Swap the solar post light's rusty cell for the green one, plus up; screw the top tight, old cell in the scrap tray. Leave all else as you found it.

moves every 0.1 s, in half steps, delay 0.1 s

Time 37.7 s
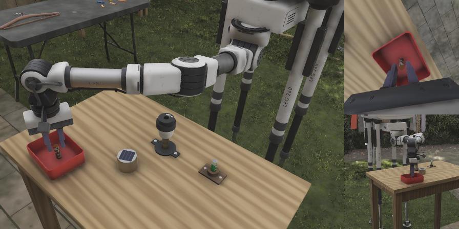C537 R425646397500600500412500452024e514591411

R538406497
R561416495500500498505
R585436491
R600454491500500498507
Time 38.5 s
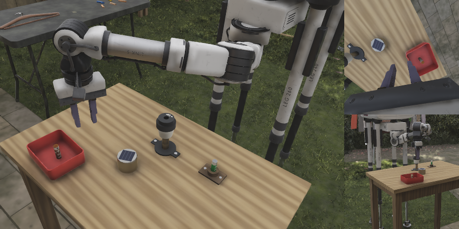C537 R455620394500600500412500452031e547576399

R615510488
R614514490
R612518490
R613520488
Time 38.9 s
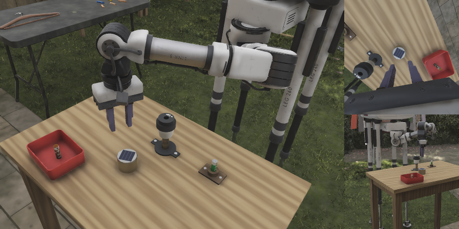C537 R478622391500600499412500452034e570576396

R613522488
R612526490
R610528489
R608530489
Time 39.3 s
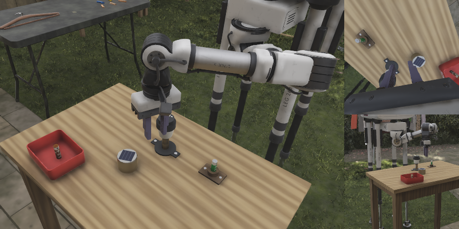C537 R498626389500600500412500452034e587578397

R608532489e600528530
R608536489e598532536
R604540488e591538538
R596540490e582530542
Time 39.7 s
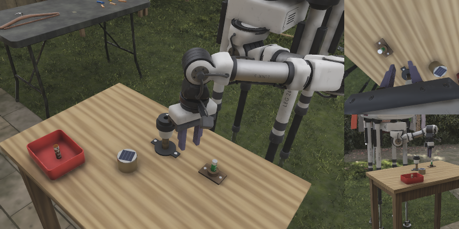C537 R523633387499600500412499452034e613585405

R570534493e558526531
R542526496e536514522
R519516499e513512507
R509508498e507506504
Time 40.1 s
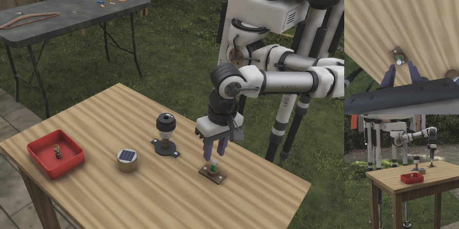C537 R535640385499600500412500452034e622589410

Re502502500
hold
R500500500
hold
R500502500
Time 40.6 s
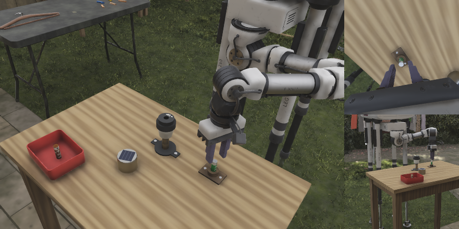C537 R536640385500600500412500452034e622589410

R499508504
R499516506
R500526506
R501532504
